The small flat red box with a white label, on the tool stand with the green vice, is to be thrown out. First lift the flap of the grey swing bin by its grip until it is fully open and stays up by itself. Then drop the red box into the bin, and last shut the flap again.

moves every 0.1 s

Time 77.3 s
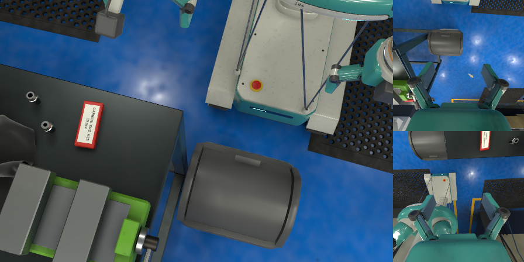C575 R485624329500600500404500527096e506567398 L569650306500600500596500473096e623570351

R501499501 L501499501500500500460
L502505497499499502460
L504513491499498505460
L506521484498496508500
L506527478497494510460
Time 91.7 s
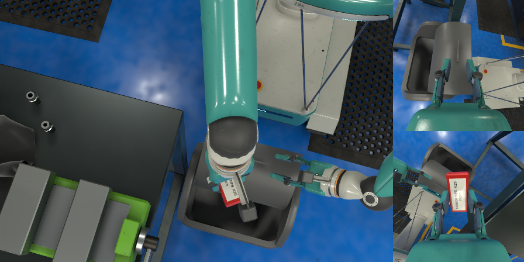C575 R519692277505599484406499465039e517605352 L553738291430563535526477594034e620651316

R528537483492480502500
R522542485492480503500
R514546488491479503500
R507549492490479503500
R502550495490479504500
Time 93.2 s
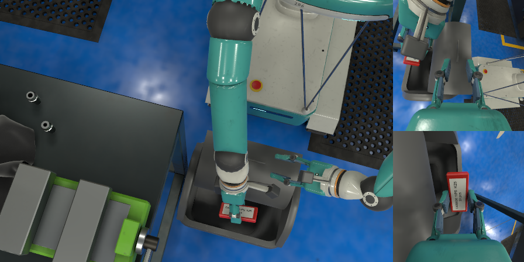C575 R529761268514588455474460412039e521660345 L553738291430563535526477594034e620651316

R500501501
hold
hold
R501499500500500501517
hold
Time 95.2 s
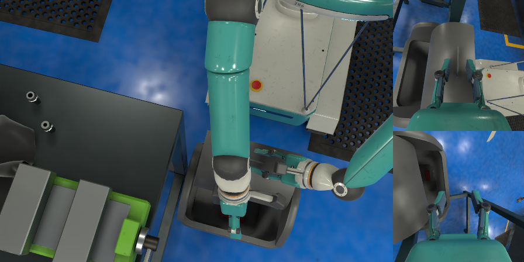C575 R526736259514588455475459412056e519641343 L542749297430563534527479594034e611661320

R500484496 L497502502
hold
R501498500
hold
L501499501
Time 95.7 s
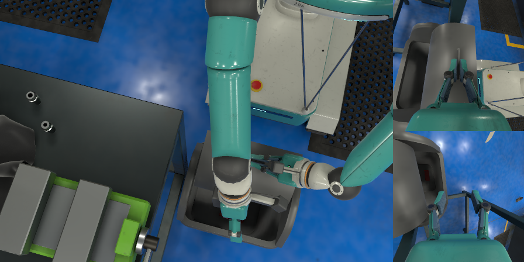C575 R526732258514588455475459412056e519639343 L541749297430563534527480594005e610662320

L501499501501500500500
hold
hold
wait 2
R500500501
R500500500
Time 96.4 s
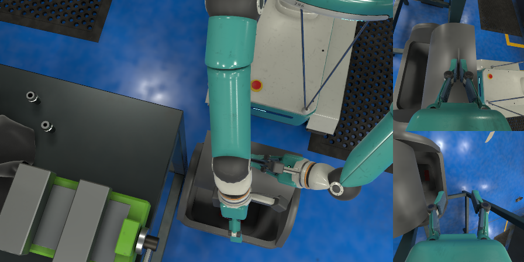C575 R526732258514588455475459412056e519639343 L541749297430563534528480594005e610662321

hold
hold
hold
L502502504497499501500
L502505507493499503500
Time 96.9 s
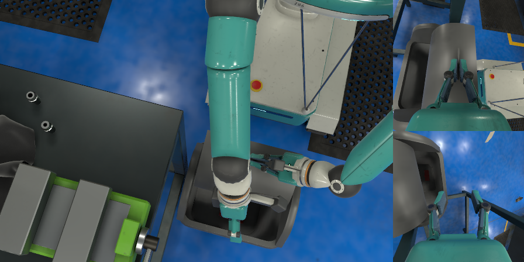C575 R526732258514588455475459412056e519640343 L541750298429563531528485595005e611661320

L503509509489499504500
L503512511485499504500
L503514511483499504500
L504515510483500505500
L504516509484500505500
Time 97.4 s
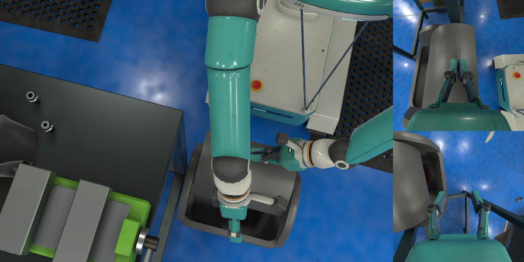C575 R526732258514588455475459412056e519640343 L542757303423563511528518594005e615657318

L504516508484499504500
L503516507483499504500
L503517506483500504500
L503517504484500505500
L503518503484499505500
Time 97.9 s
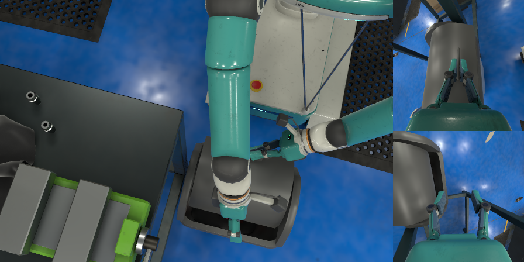C575 R526732258514588455475459412056e519640343 L543766306417555490524552582005e617666320

L502518502483499505500
L502517501484499505500
L502515500486500504500
L501513499489500503500
L501510499492499503500
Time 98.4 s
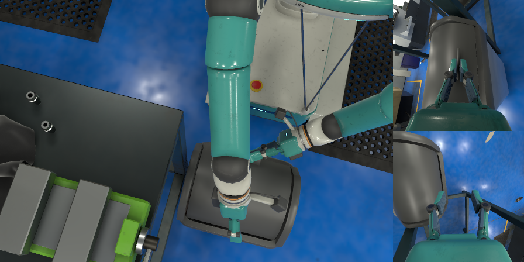C575 R526732258514588455475459412056e519640343 L543775306413543475519575563005e618681327

L501506500495499502500
L501503500
hold
hold
L502500501502499500520
hold
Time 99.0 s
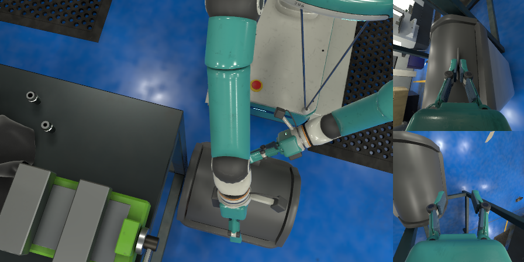C575 R526732258514588455475459412056e519640343 L543776306413541473518578560005e618684329

hold
L501500500
hold
hold
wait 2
R501499501500500500540 L506496502
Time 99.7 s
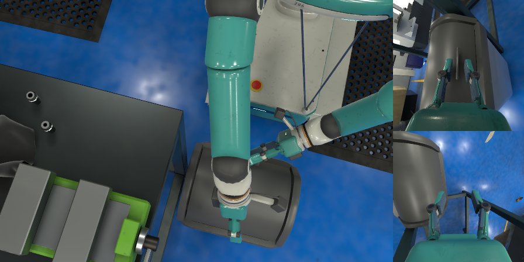C575 R526732258514588455475459412056e519640343 L543776306413541473518577561026e618685329

L513492504500500501540
L519486505500500501540
L522481507500501500540
L524474508500501500540
L524469508500500500540
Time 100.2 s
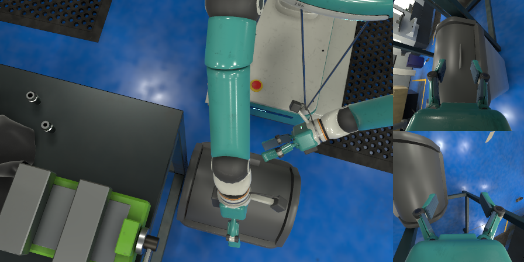C575 R526732258514588455475459412094e519640343 L553767309413541474518577561062e628676322

L520469506500500500535
L517472505
L514477504
L512482504
L507490503
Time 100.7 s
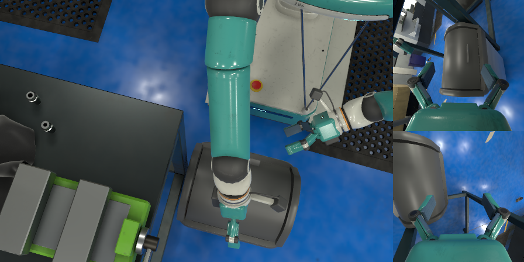C575 R526732258514588455475459412096e519640343 L562754311413542473518577562096e638663317

L502496501
hold
hold
hold
hold
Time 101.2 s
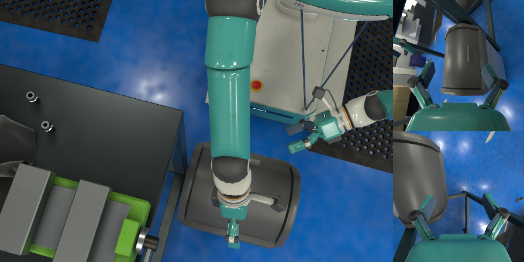C575 R526732258514588455475459412096e519640343 L563753312413541474518577561096e638662317

hold
hold
hold
